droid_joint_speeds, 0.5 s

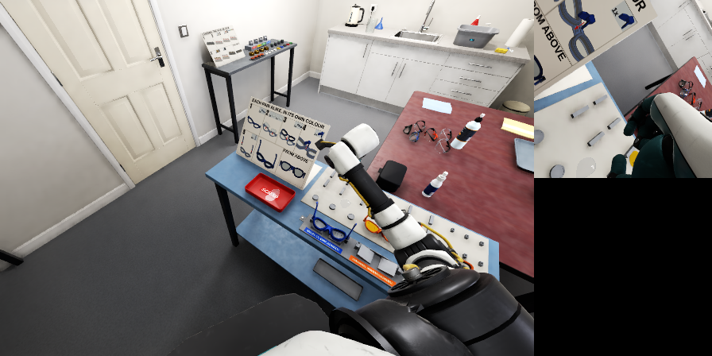R joints 9 44 106 17 -92 40, 434 -497 188, -13 -8 -99, 80 -60 -6, 14, tips 18 27 106, 18 67 107, 6 44 74, -10 40 66, -21 39 60. Torso joints 462. Base. Head -23 47. Camera 64 -37 714, 63 -26 -73, -39 -92 0

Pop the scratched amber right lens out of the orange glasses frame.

[-0.51, 0.39, -0.19, 0.04, 0.24, 0.54, 0.86, 0.000, 0.000, 0.000, 0.000, 0.000, 0.000, 0.000, 0.000, 0.000, 0.000, 0.000, 0.000, 0.000, 0.000, 0.000, 0.000, 0.000, 0.000, 0.000, 0.00, 0.00]
